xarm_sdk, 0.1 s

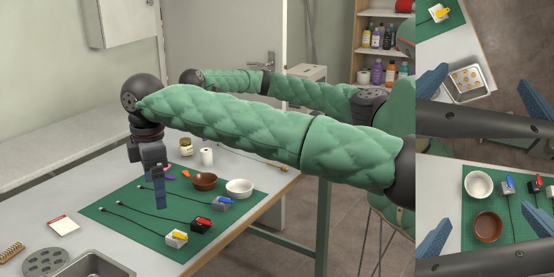R 599 -366 166, -13 62 -77, 67 63 40, 110. L 879 99 282, 0 0 -100, 0 100 0, 110. Camera 998 923 750, -26 -88 -40, -95 31 -6
right.set_servo_cartesian([598.9, -365.8, 165.8, 152.7, -29.6, 147.7])
right.set_gripper_position(850)
left.set_servo_cartesian([879.1, 99.2, 281.8, 179.9, -0.1, -180.0])
left.set_gripper_position(850)

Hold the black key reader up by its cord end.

right.set_servo_cartesian([604.6, -342.4, 168.7, 154.0, -30.4, 147.7])
left.set_servo_cartesian([879.4, 99.2, 281.2, 179.9, 0.0, -180.0])
